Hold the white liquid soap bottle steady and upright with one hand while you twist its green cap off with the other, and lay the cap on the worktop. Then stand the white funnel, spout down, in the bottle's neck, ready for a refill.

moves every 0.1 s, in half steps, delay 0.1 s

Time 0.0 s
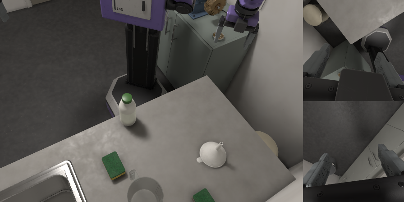C557 R362654436500600500597500475094e374627514 L582644406500600500403500525094e532603472

hold
R508504497497494499500 L493504497500506500500
R520510494493484497500 L482508495500518500500
R542524484488462496500 L457518486500542500500
R569538473479436495500 L428530476500568500500
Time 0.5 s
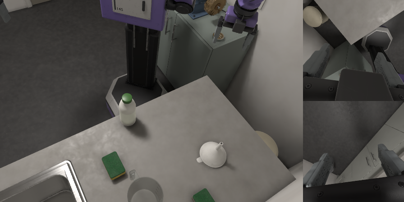C557 R363655435501600498598499480094e374627514 L581645406500600500405500530094e531603472

R598554463468412495500 L398544467500596500500
R621566455457392497500 L376554458500618500492e482498524
R635572450449380503500 L361560454500632500500e492494524
R646574448443376509500 L355562453500638500492e504492517
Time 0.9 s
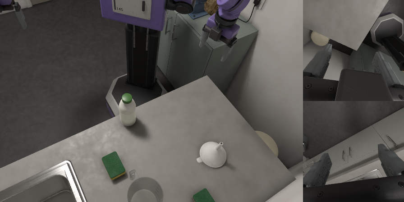C557 R378664429507598483596498528094e369634517 L565652400500600500433500574086e527604474

R648574448441376516500 L355562453500640500500e512494504
R650574447435378522500 L354564451498642501491e523494492
R650574447434382530500 L351562451499642503500
R648572448428384536500 L351562451499642503500
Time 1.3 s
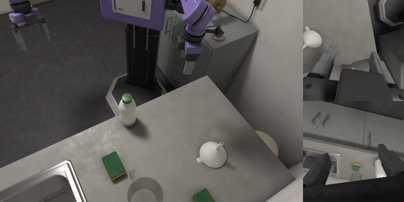C557 R402676420517590460556524579094e365643519 L542663393501600501505499600068e528603476

R648572448425390543500 L351562451499642503500e510520447
R647572449423394550500 L351564451498642501500e508528437
R647572449420400556500 L351564451498642501500e500538428
R648572451417406563500 L354564451499640503500e487550424
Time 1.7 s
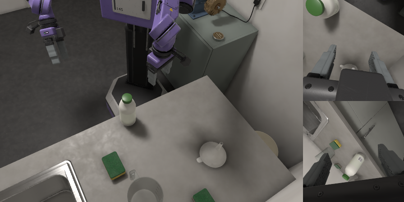C557 R425687411527575440494564577094e364648516 L518673385501600501575499566068e530605468

R648572451416412569500 L366558455499628503500e477558426
R650572454414418572500 L384552460499612503500
R648570456413424578500 L412538470499584503500
R648568458411432579500 L443526480499556503500
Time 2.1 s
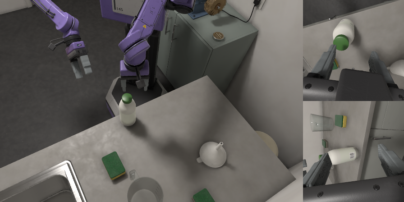C557 R447699403534556424439574527094e368649502 L496682378501600501600499502068e527614456

R646564459408442581500 L471514488498530501500
R645562461408450581500
R632556464414460577500
R612548470426470566500
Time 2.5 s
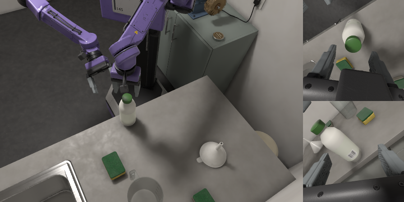C557 R470710396540533415411538473094e378659483 L491684376500600500599500483068e525618452

R582536479444482550500
R550522488464490532500
R525510495
R509504499492498506500 L498498501
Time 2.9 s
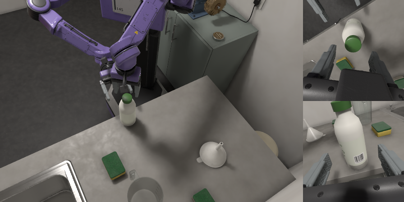C557 R483716392543519412410502457094e390667471 L491685376500600500599500483068e525619452

hold
hold
hold
R509502484 L500510500
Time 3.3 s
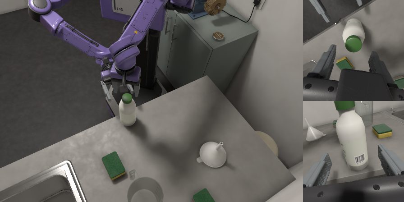C557 R483716392543517411410500457094e391668470 L491684376500600500599500483068e525619452

R518506466 L501520502
R533512434 L501538502
R542518412 L502550499
R547520406 L502556499
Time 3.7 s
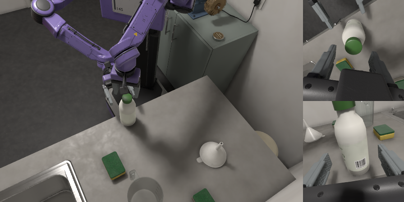C557 R487717386543517411410500457094e394669468 L491688377500600500599500483068e525619452

R545518412 L502550499
R535514433 L501538502
R522508454 L499526503e509504492
R510504476
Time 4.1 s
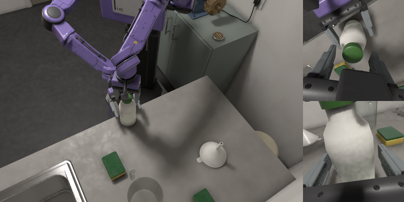C557 R493720372543517411410500457094e406674463 L491696376500600500599500483068e525620451

hold
L500502500
hold
hold
R500500500500500500460 L500500500500500500460
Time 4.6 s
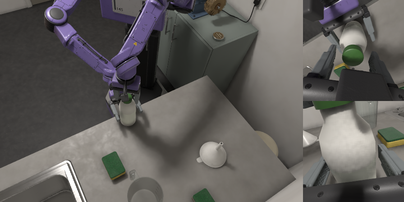C557 R494720370543517411410500457094e408675462 L491697376500600500599500483068e526621450

R500500500500500500460 L500500500500500500460
R500500500500500500460 L500500500500500500460
R500500500500500500490 L500498500500500500460
R500500500500500500490
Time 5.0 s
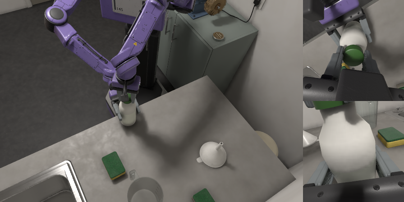C557 R494720370543517411410500457073e408675462 L491697376500600500599500483040e526621450

R500500500500500500490
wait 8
L500496500500484500500
L500496500500464500500
L500496500500428500500
L500496500500392500500
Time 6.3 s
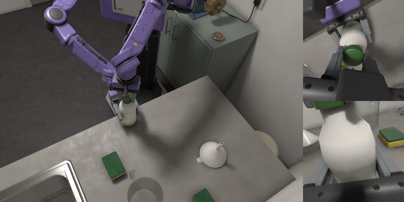C557 R494720370545518412411501455073e408675462 L491697376500600500600500492040e526621450

L501496502498366501500e485498510
L501496502500352500500e493498504
L501496502500348500500e501498502
L500496500500348500500e502498499
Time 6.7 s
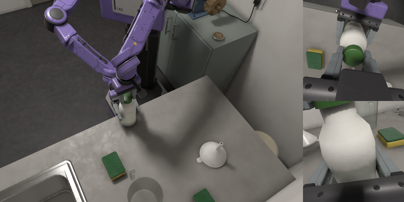C557 R494720370543517411410500456073e408675462 L491697376500600500580500560040e523621451

L500496500500348500500e500500500
L500496500500346500500e503498501
L500496500500346500500e501500502
L501496502500346500500e499498503
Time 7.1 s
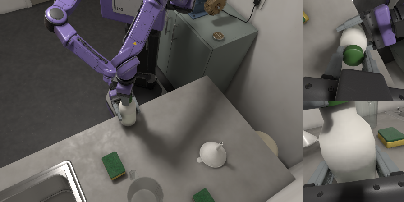C557 R494720370543517411410500456073e408675462 L491697376500600500508500600040e523621451

L501496502500348500500e501498502
L501496502500348500500e498498504
L500496500500348500500e497500502
L500496500500346500500e498500501
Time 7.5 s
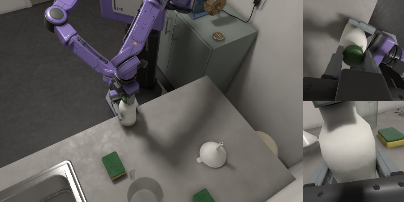C557 R494720370543517411410500456073e408675462 L491697376500600500430500572040e523621451

L500496500500346500500e500500500
L501496502500346500500e501498502
L501496502500348500500e503498501
L501496502500348500500e503498501
